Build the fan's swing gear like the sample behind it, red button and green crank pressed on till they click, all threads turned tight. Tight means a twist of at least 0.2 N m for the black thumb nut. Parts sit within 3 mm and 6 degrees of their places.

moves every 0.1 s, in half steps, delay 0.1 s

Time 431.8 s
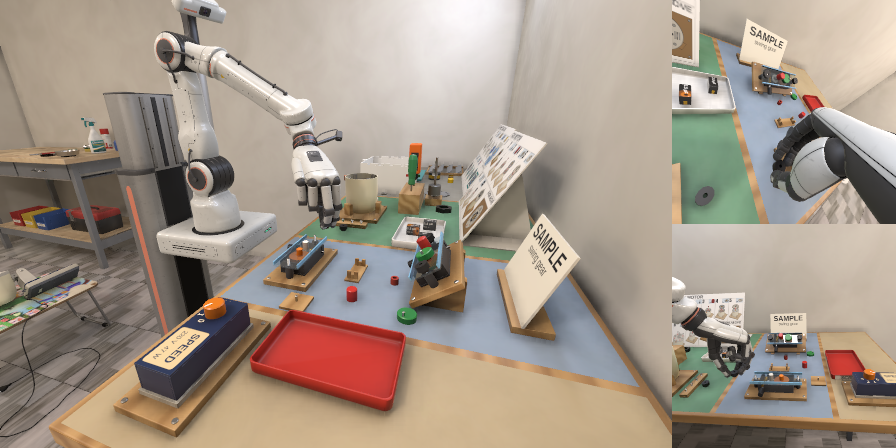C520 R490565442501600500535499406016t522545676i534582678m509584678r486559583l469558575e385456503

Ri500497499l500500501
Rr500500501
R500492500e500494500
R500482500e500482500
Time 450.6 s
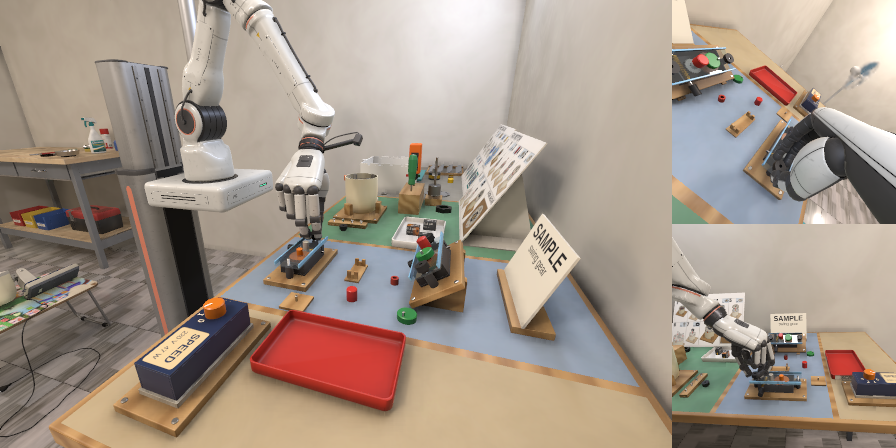C520 R483566425502600499466500406015t522546676i534582678m509582678r486557587l470557578e427421486

R502498499503606501500r500501496l500501497
R502498499503606501500
R501498497503606501500r499501496l500501497
R501498497502606499500
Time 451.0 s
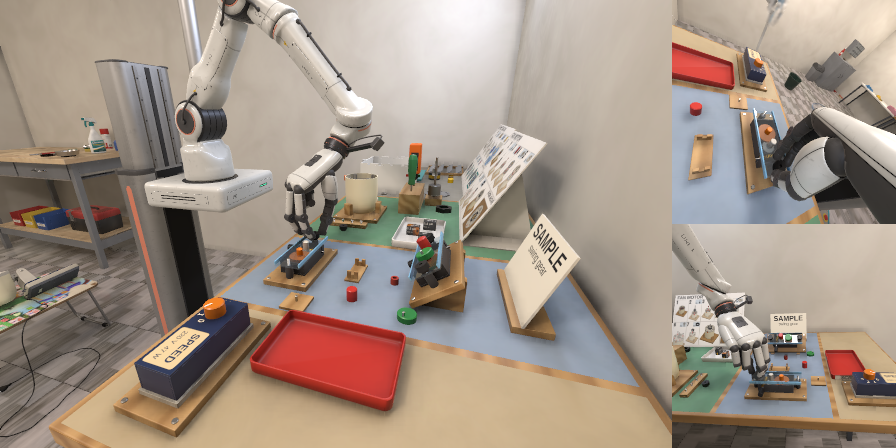C520 R483566426500600499409500459014t522547676i534582678m509583679r486558583l470558575e442430479

R501498497502606499500
R501498497502604499500r500502498l500501499
R500498496501604497500
R500498496501606497500t501510497i499493498m500493497r500501499
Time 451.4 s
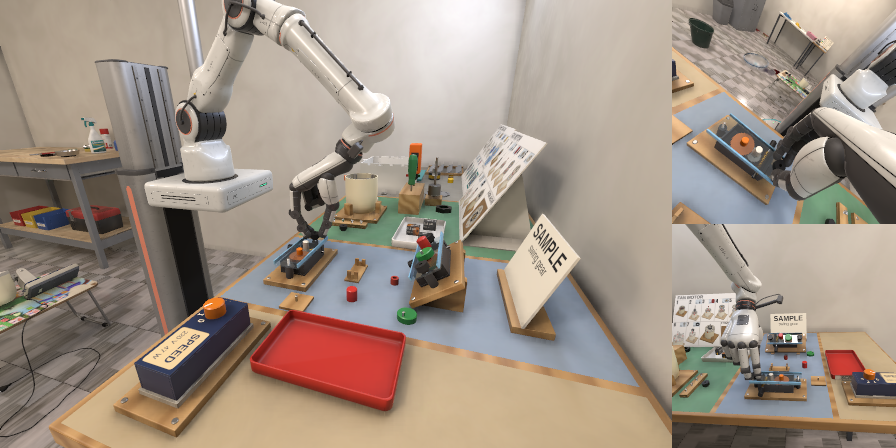C520 R483566425500600499407500536014t522547676i534583678m509583679r486559580l469559573e448439466

R500498496501606497500t500503499i500498499m500498499r500499501
R500498496501592497500t499500500i500501500m500501500l500499501
R498496496501516497500t499499500m500501500
R499494498501438497500t499498500i499501500m500501500
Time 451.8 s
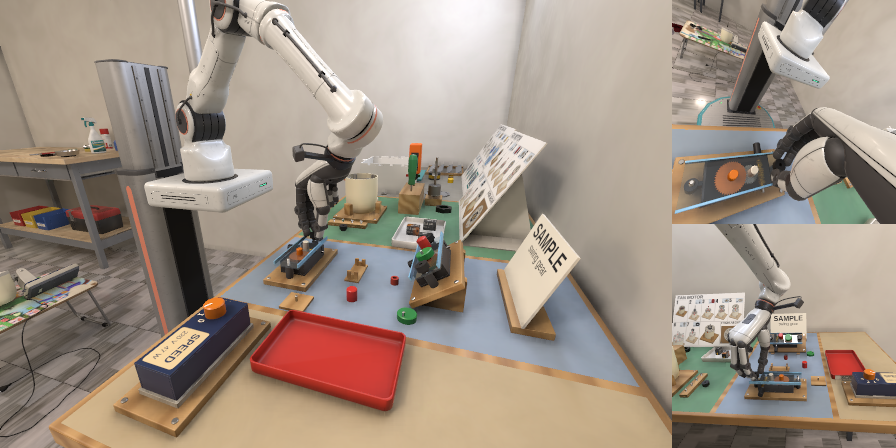C520 R483566425499600500450500586017t522546676i535585678m509585679r486558581l469559573e444442456

R500496500501400497500t500497500i499502500m500501500
R499496498499392498500t500495500i499505499m500506499r500499502l501499501
R499496498498392501500t499496500i500505499m500507499r500499506l501498504
R500498500498394501500t498494501i500503500r500499505l501499504
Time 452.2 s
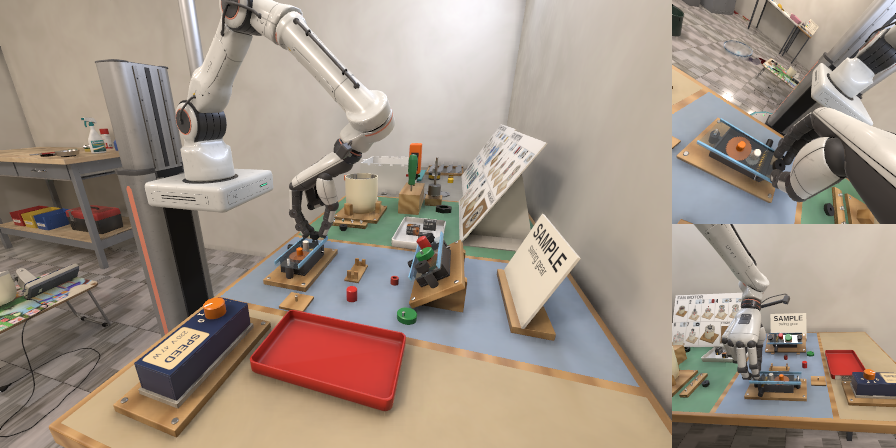C520 R484566425501600500405501532023t523544676i533588678m509588679r486558582l469558574e447440464

R498498501498394501500t499499500m500501499r500500509l501498508
R498498501498392501500t500501500m500499500
R498498501496392502500t500506499i500498499m500498499r500500506l501499506
R498498501497392499500t500503500i500497500m500498500r500500503
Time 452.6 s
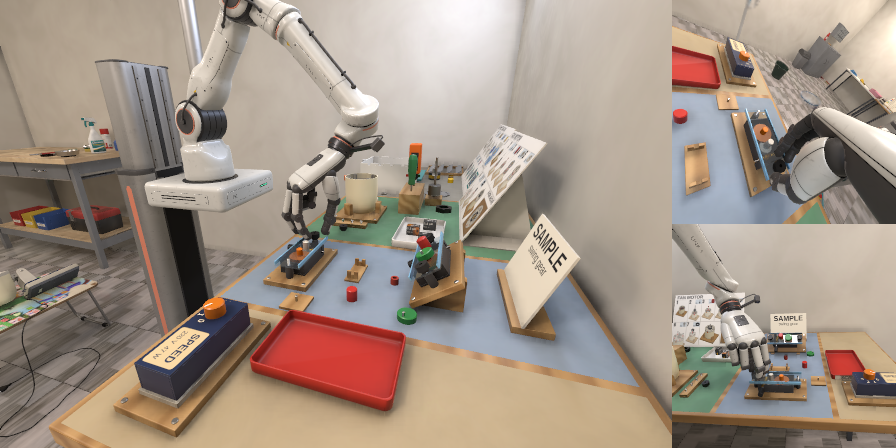C520 R484566425501600501411501455027t522542676i534590678m509591678r486557591l470555582e444432476

R496498502497394499500t500504500i500495500m500496500
R496498502497394499500
R498498501497392499500t500498500i500495500m500496500
R495500503498408501500t499498500i500495500m500496500
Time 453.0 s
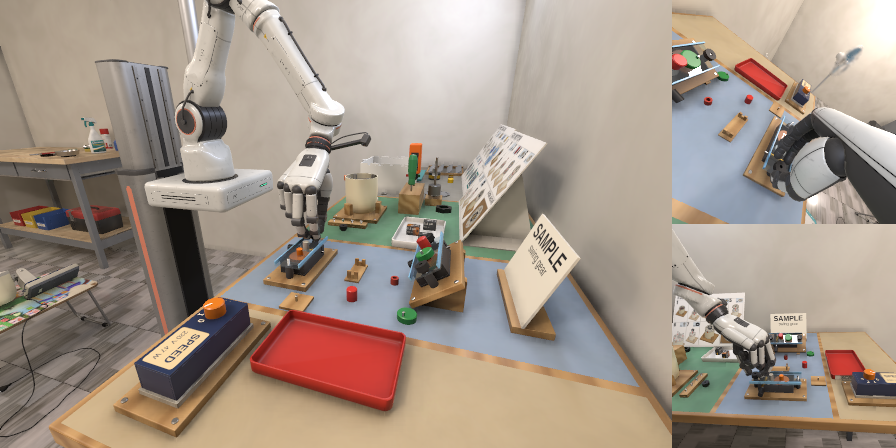C520 R484566425500600500470500405020t522545677i534586678m509587678r486557594l470556584e431423484

R495502503500482500500i500495500m500496500
R498500501499562498500i500495500m500496500
R503500501499598498500i500500499m500495500
R501500502500606500500t500501500i500498499m501500500
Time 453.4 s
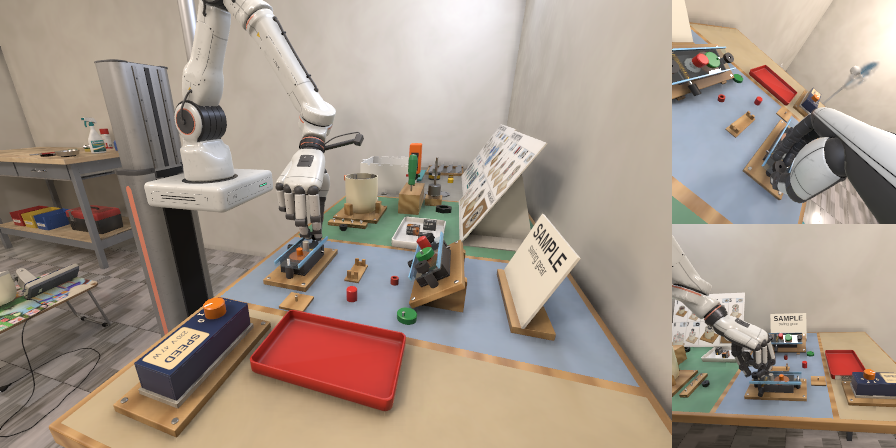C520 R483566425501600500466500406018t521543677i534581679m509583678r486557594l470556584e427421485

R498500501501606502500t501506499i499496499m500497499r500500499l500500499
R500502500503606501500t501512497i498493498m500494497r500500496l500500496
R500502500503606501500t501515496i498491497m499492496l501501496
R500500500502606499500m499491496r500500496l501501496
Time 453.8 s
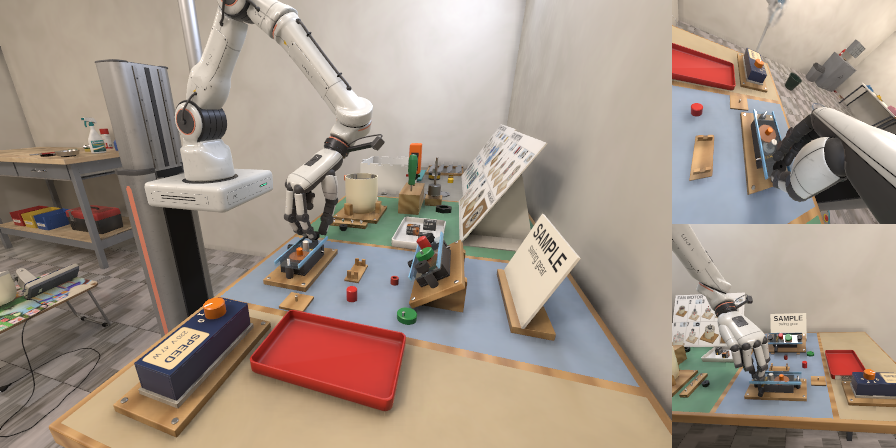C520 R483566425501600499409500458015t522547676i534581678m509585679r486557591l470556582e442430478

R500500500502606499500t501512497r500500496l501501496
R500500500502604499500t501511497r500500496
R502500499504606498500r500501496l500501497
R501500497503606496500t500508498i498494498m500493497
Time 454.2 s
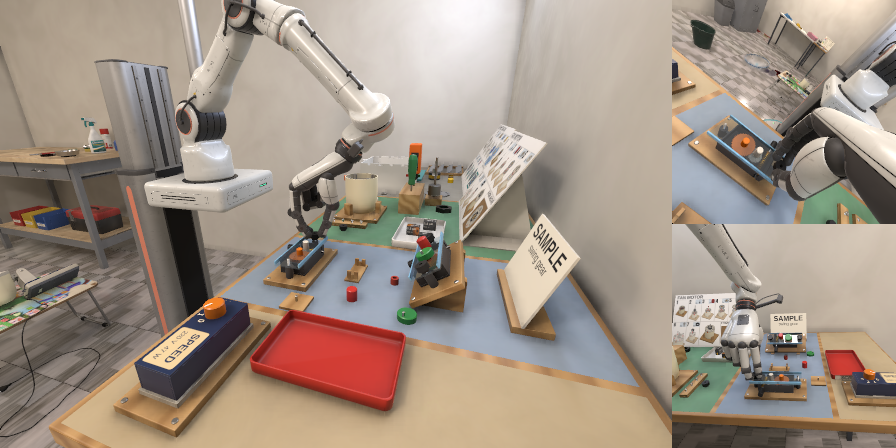C520 R483566425499600499407500536014t522548676i534581678m509585678r486557586l470557577e448439467

R501500497501604497500t500503499i499498499m500498499r500500501l500500501
R502500499501592497500t500499500i500500499m500501500
R502498499501518497500t500498500i500501500
R502494499500438496500t499498500m500501500r500500501
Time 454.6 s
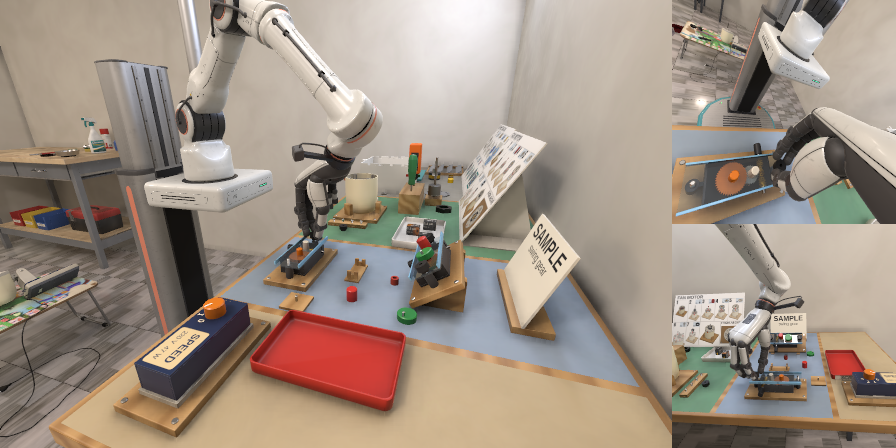C520 R483566425499600499448500585016t523547676i535583678m509586679r487557586l470557578e444442456

R503496501501400497500t499497500i500501500m500502500
R500498500500392500500t499497500i499501499m500504500
R499498498498392501500t500499500i499501499
R498498501498392501500t500499500i499501499
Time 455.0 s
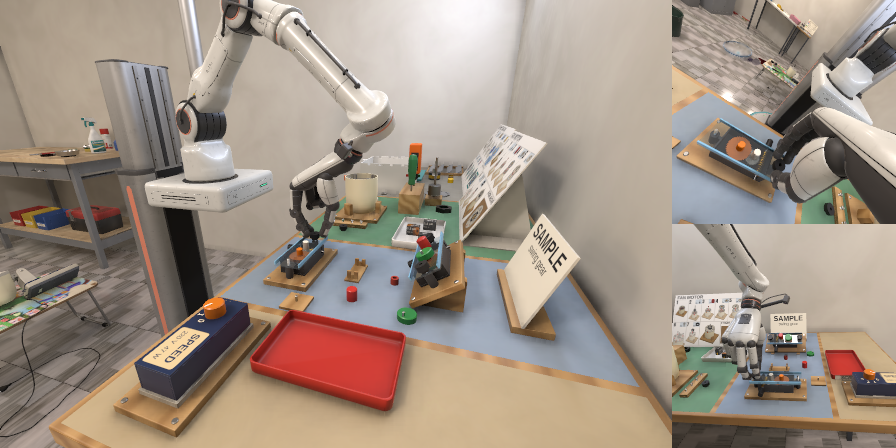C520 R484566425501600500405501532022t522544676i535586678m509589679r487557587l470557578e447440464

R498498501498392501500t500501500
R498498501498392501500
R498498501498392501500
R498498501498392501500t499500501i500499500m500496499r499500507l500498507
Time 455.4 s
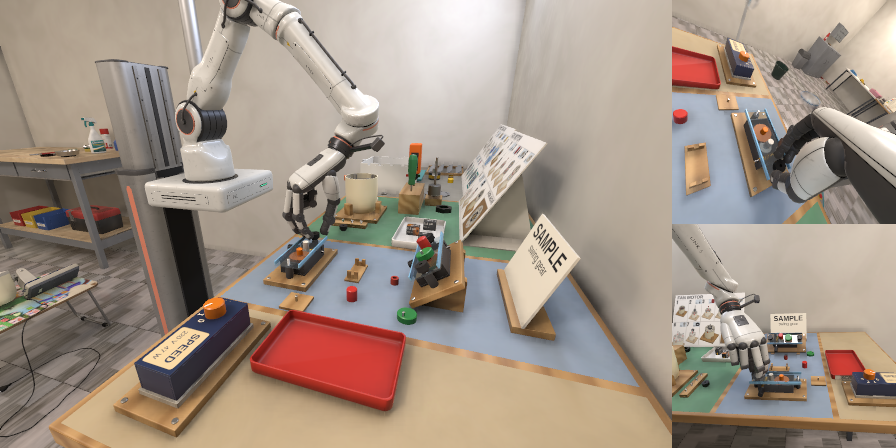C520 R484566425501600501411501455022t522545676i534586677m509590679r487557587l470557578e444432476

R498498501497394499500t499502501i500497501m500493499
R496498500497394499500t499503501
R496498500497394499500t500505500i500496500m500499500
R496500502499400498500t500501500i500494500
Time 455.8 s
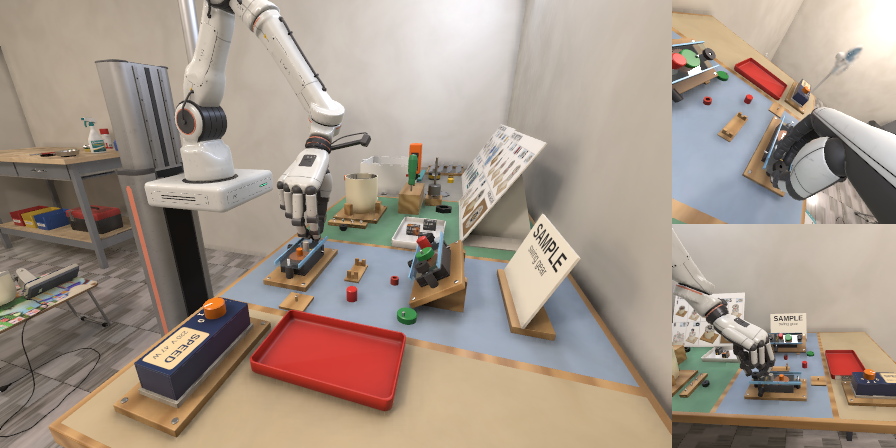C520 R484566425500600500470500405018t522545677i534584678m509585678r486557594l469555585e431423484

R495502504500436500500i500494500
Ri500497500m500501500
Rt499509498i499497498m500497499r500500499l501501499
Rt500514496i498495497m500494498r500500496l501501496
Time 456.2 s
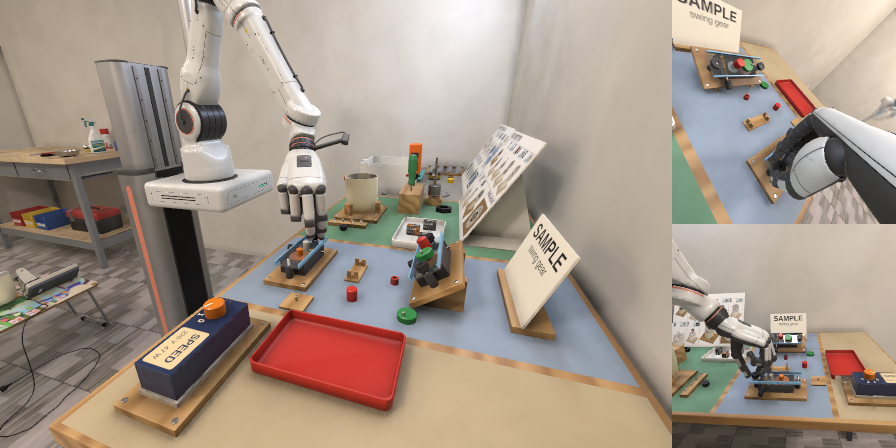C520 R484566426500600500507500400017t523545677i535581679m509586678r486557594l469555585e421419486

R496500502499506498500t500518495i498492497m500492497
R496500497499544498500r500500496l501501496
R498498496500584500500i498491497m499493497r500500496l501501496
R497500499501602502500i498493497r500500496
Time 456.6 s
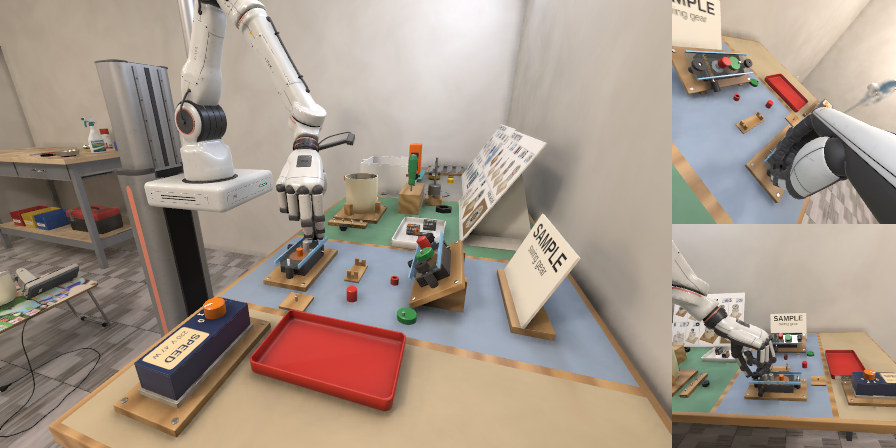C520 R484566426502600500485500401014t522547677i534580678m509584678r486557590l470556580e424420486

R497500499501606502500r500501496l500501497
R497500499501606502500t502516495r500501496l500501497
R497500499503604501500
R497498499503604501500r500501496l500501497
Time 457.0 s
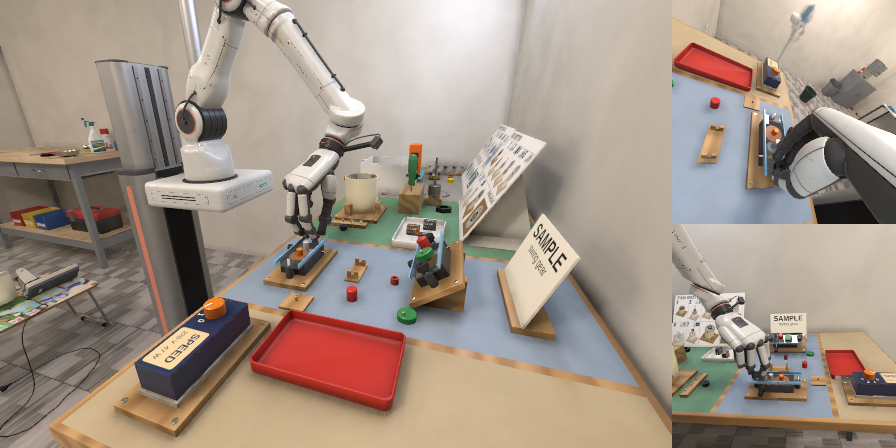C520 R484566425501600499419500442014t522548677i534581678m509585678r486558584l470558576e439428481

R497498499502606499500
R499500498502604499500i498491497m500492497r500501497l500501497
R499498498502602499500t501514496r499502498
R499498498502604499500
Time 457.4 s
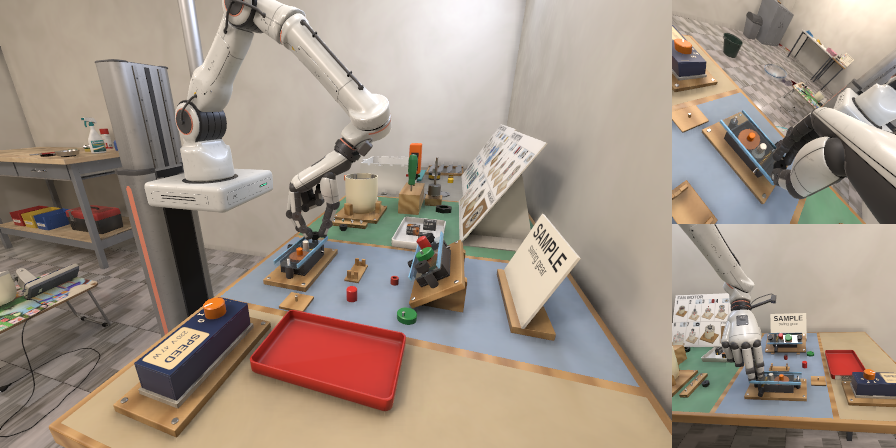C520 R483566425500600499402500517013t522549676i534582678m509586678r486559581l469559573e447437469

R500498500501604497500t501510497i498493497m500493497
R500498500501604497500t500504499i499497499m500498499r500499500
R499498498501588497500t499500500i500500499m500501500r501499501l500500501
R500496500503516496500t499499500i500501500
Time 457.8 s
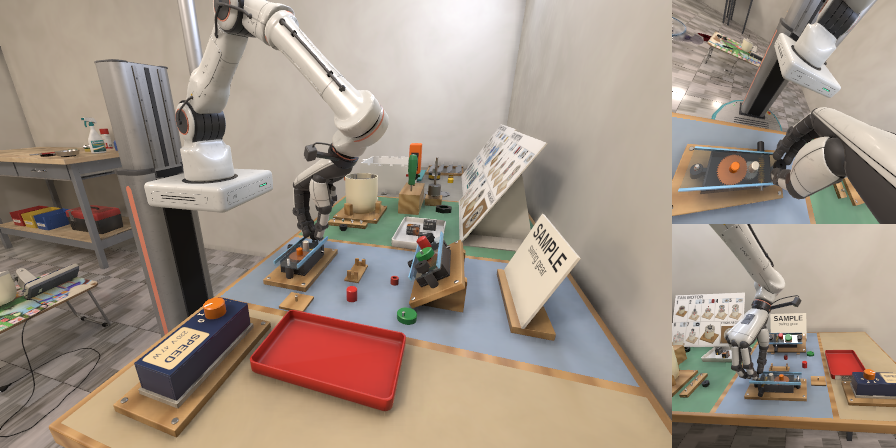C520 R483566425499600499443500582015t523549676i534583678m509587678r486559580l469559572e445442458

R501494502502438495500t499498500i500501500m500501500
R501496502499398498500t500497500i499501500m500502500
R499496503497390499500t500495500i499504500m500504500r500499502l501499501
R498498501498390501500t500496500i499506499m500502500r500497504l500500504
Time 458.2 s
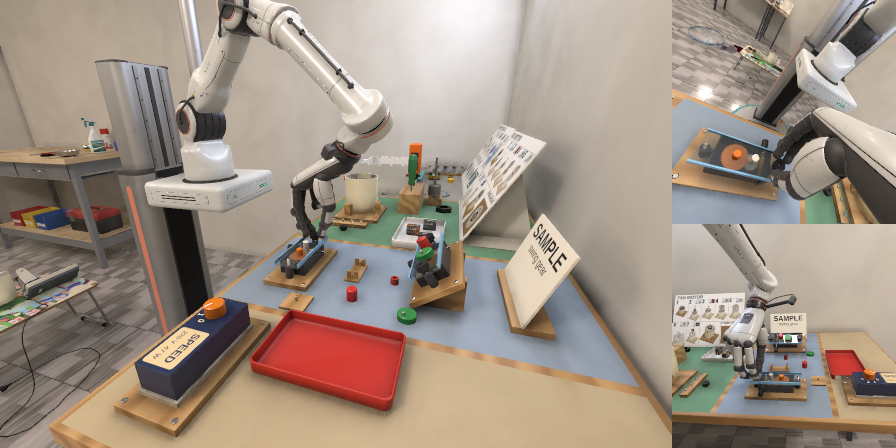C520 R484566425501600500414501551020t522546676i534586679m509589678r487559581l469559573e446441461

R498498501498392501500t499495500r499498509l501498506
R500498500498390501500t499499500i500502499l500499504
R499498503498390501500i500499500r500500505l502496505
R497498504496390502500r500500503l501498504
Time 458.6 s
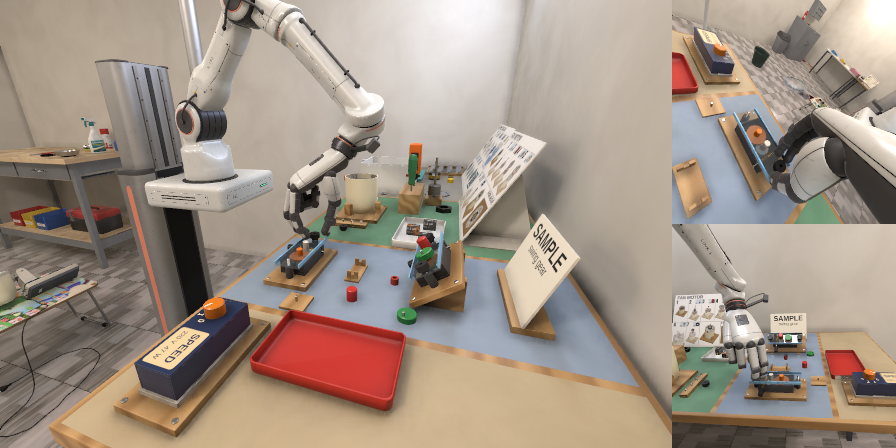C520 R484566425502600501403502474027t522543676i534591678m509590678r486557590l469557579e445434473

R497498504496392502500t500502500m500496499r500501504l501499505
R499498503498392501500t500505500i500496500m500494499
R498498501498392501500i500496500m500494500
R496500502498390501500t500504500i500496500m500495500
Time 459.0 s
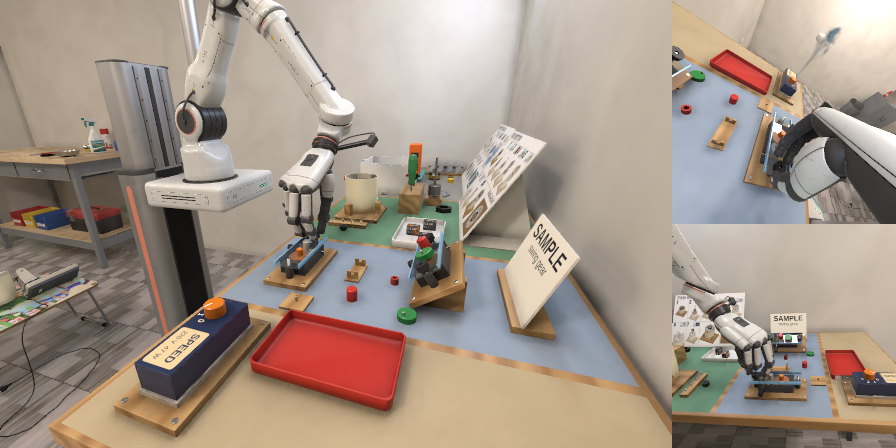C520 R484566425501600501450501413021t522545677i534588678m509586678r486557594l470556584e435425483

R495502504497404499500t499499500i500496500m500501500
R494502505499480498500i500496500
R495502504500560500500i500496500
R502502504498596501500i500495500
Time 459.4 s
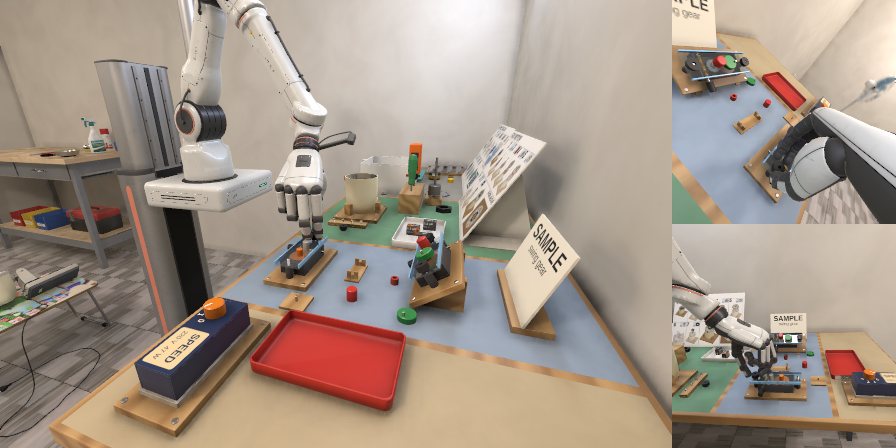C520 R483566425501600500484500401020t522543677i534583678m509586678r486558594l470556584e424420486

R502502504501604502500i500495500
R501500502503604501500i500495500
R500500500503604501500t501507498i499499499m500498499r500500499
R499502503503602501500t501513497i498497498m499495498r500500496l500501497
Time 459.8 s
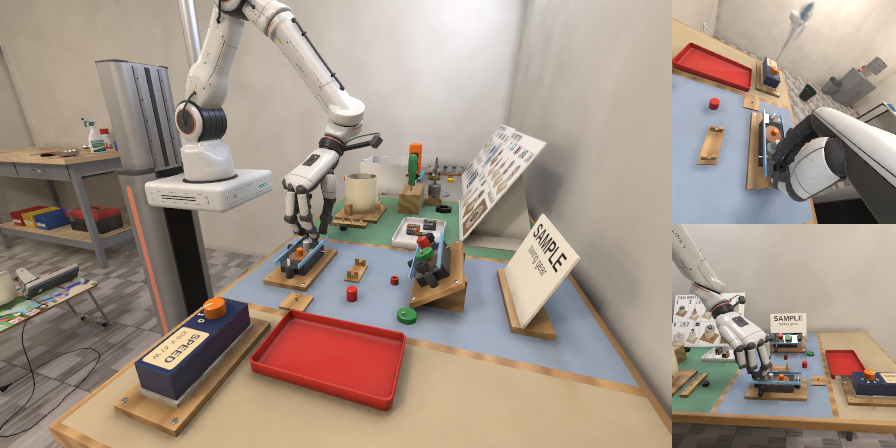C520 R484566425502600499418501442018t521544677i534579679m509587678r486558594l470556584e439427481

R499502503503604501500t502516495i498495497m499492497l501501496
R498500501503604501500i498493497r500500496
R498500501503602501500t500510497i498492497r500500496l501501497
R498500501502602499500r500500496l501501497
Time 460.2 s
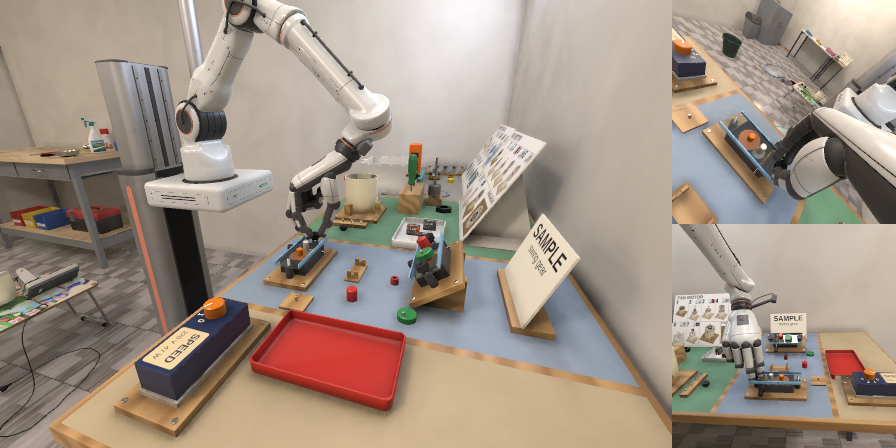C520 R484566425500600499402500518012t523550675i534581678m509587678r486557590l470557580e447437469

R498500501503602496500t499507498i499494498m500494498l500500498
R499500503503604496500t500502499i500498499m500498499r500500501l500499501
R501500502501590497500t500499500i500501500m500501500r500500503
R503498501501516497500m500501500l500500502
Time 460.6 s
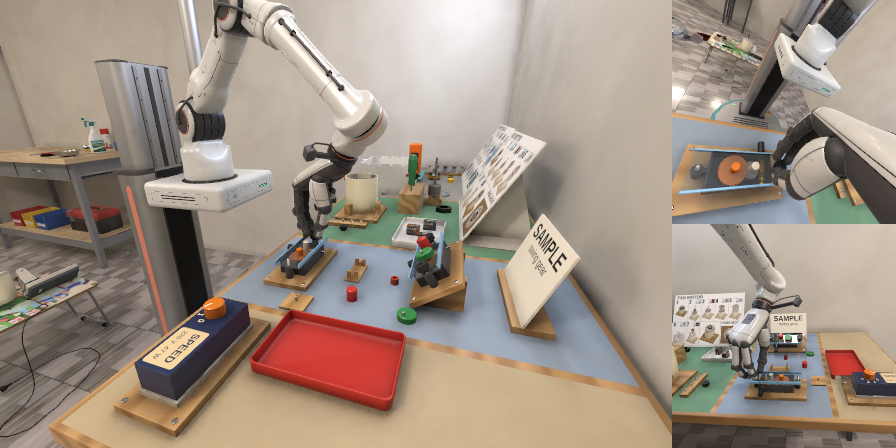C520 R483566425499600499443500582014t524550675i534582678m509587678r486557588l470557579e445442458

R501494502500436496500t499498500i499501500m500502500
R502496504501396497500t499497500i499501500m500502500
R502498504500390500500t499497500i499501499
R500500500498392501500t500499500
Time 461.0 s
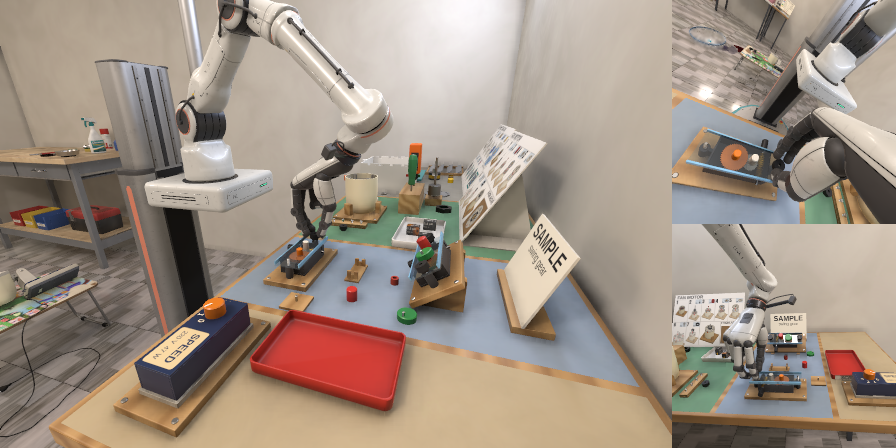C520 R484566425501600501414500551019t523547675i534586679m509590678r486557590l470557580e446441461

R498498501498390501500t500501500
R498498501498390501500i500498499
R499498503498390501500
R496496502498392501500i500499500
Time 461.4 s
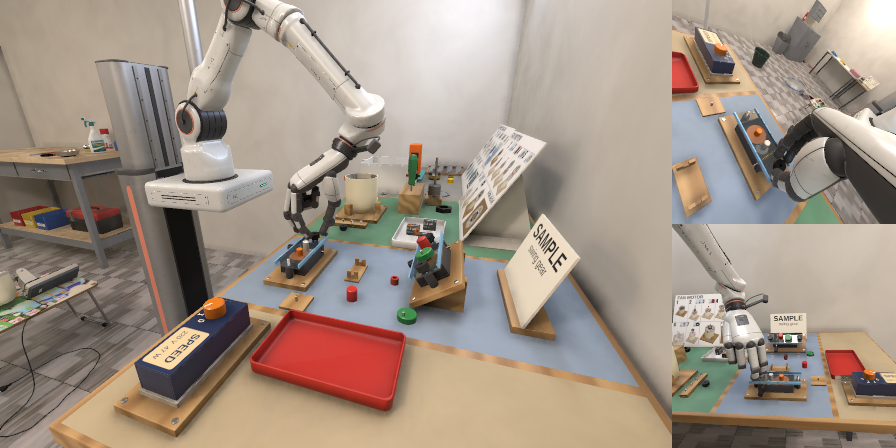C520 R484566425501600501403501474019t523547675i534585677m509590678r486557590l470557580e446434473

R496496502498390501500t498498501m500497500r500500504l501499504
R497498504497390499500t498496501i500497501m500495500
R497500504497392499500m500495500
R497500504497390499500i500496500m500495500
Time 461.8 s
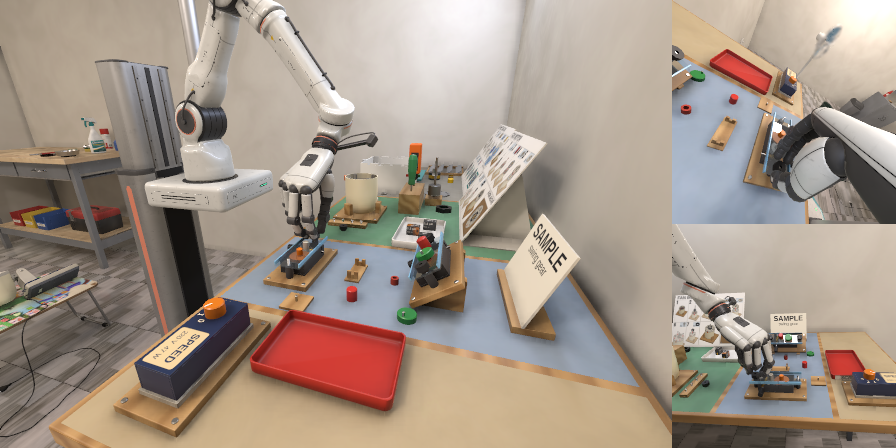C520 R484566425501600501451501413019t522544676i534584678m509587678r486557593l470556584e435425483

R497500504498398501500i500494500m500495500l500500501
R495502507498436501500m500495500
R496502506499476498500i500494500m500495500
Rt500501500i499497499m500499500
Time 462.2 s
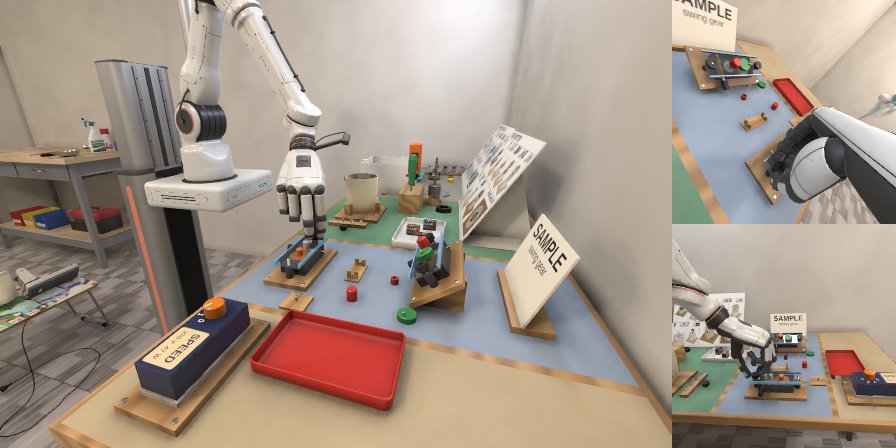C520 R483566425500600500505500400017t521542677i534580679m509581678r486557594l470556585e422419486

R498500505t500507499i499495498m500497498r500500499l500500499
R498500505498504501500t501513497i498493497m500495497r500500496l500500496
R500500504498540501500t501516496i498491497m500493497l501500496
R501500502500582500500t501512497i498492497m500494497r500500496l501501496
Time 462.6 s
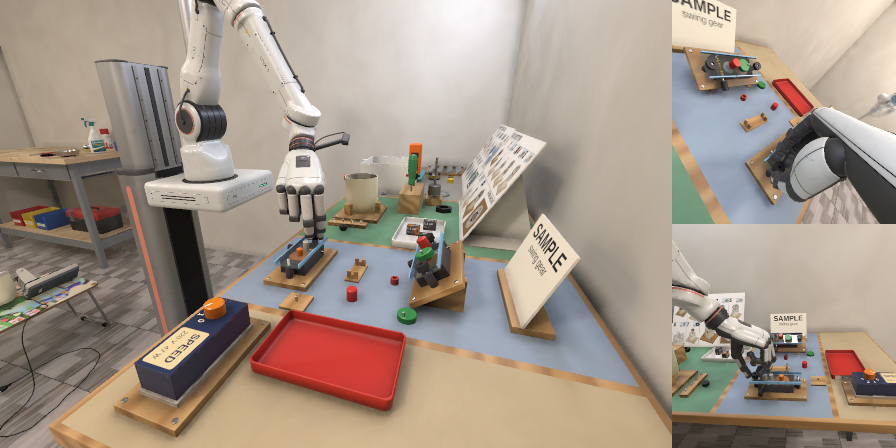C520 R483566425501600499500499400014t521544676i534579679m509581678r486557591l470556582e422419486

R501500502503600501500t502510497i498493497r500500496l501501496
R502500504503604501500t503512497i498493497r500500496
R504500503501604502500t503513496i498492497m499493497r500501496l500501497
R503498501501604502500i498491497r500501496l500501497
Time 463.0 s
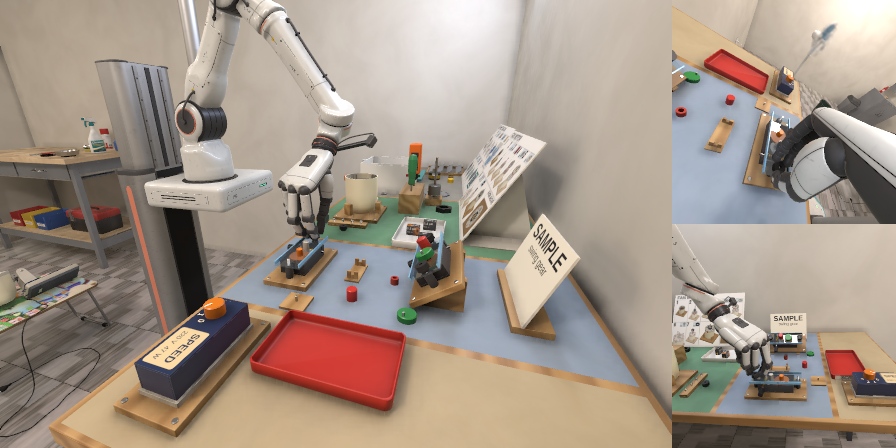C520 R483566425501600499432500427014t521546676i534579678m509581678r486557586l470557578e435425483

R504498498503604501500r499501496l500501497
R504500498502604499500t502512497r499501496l500501497
R503498496502604499500
R503498496501604497500i497489496m500491496r500502498l500501498
